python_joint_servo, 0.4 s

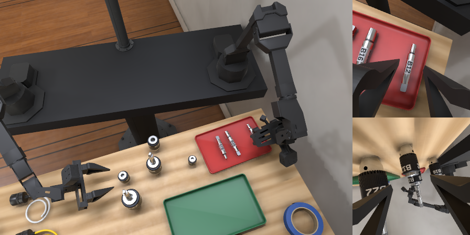R joints 26 42 75 72 67 -110, 486 -67 83, -17 89 -43, -98 -19 0, 60. L joints -4 22 96 6 92 10, 393 475 62, -48 -13 -87, -26 96 0, 38. Camera 737 149 865, -49 4 -87, 15 99 -4
right.servo_j([0.449, 0.727, 1.310, 1.261, 1.162, -1.914])
right.gripper.move(0.060)
left.servo_j([-0.075, 0.379, 1.672, 0.099, 1.607, 0.167])
left.gripper.move(0.038)

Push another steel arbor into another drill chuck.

right.servo_j([0.500, 0.823, 1.282, 1.395, 1.139, -2.011])
left.servo_j([-0.071, 0.439, 1.703, 0.093, 1.522, 0.152])
